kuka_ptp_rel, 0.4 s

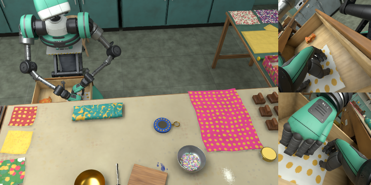R joints 52 8 -61 69 68 -61 -48, 477 106 716, 0 1 -100, 0 100 1, 33, tips 15 23 124, 21 70 125, 4 71 125, -13 72 121, -28 74 109. L joints 19 43 -36 110 71 -69 -56, 367 107 716, -1 0 -100, 1 100 -1, 33, tips 15 -22 124, 22 -70 125, 4 -71 125, -13 -71 121, -27 -73 109. Torso joints 225. Base. Camera 1759 421 2270, -66 8 -75, 10 99 1

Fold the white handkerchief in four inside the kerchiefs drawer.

R: GRIP(22.7)
R: SET_thumb({thumb_x 0.2, thumb_y 4.0, thumb_z 0.0})
R: SET_index({index_x 0.0, index_y -6.7, index_z -0.1})
R: SET_middle({middle_x 0.0, middle_y -6.9, middle_z -0.2})
R: SET_ring({ring_x 0.0, ring_y -5.2, ring_z 0.0})
R: SET_little({little_x 0.7, little_y -6.5, little_z 0.0})
L: PTP_REL {A1 0.07, A2 -0.05, A3 -0.02, A4 -0.03, A5 -0.02, A6 -0.04, A7 0.03}
L: GRIP(23.2)
L: SET_thumb({thumb_x -0.9, thumb_y -4.9, thumb_z -0.6})
L: SET_index({index_x -1.0, index_y 7.0, index_z 0.3})
L: SET_middle({middle_x 0.7, middle_y 5.7, middle_z -0.7})
L: SET_ring({ring_x 0.0, ring_y 6.0, ring_z 0.0})
L: SET_little({little_x -0.1, little_y 6.2, little_z -0.1})
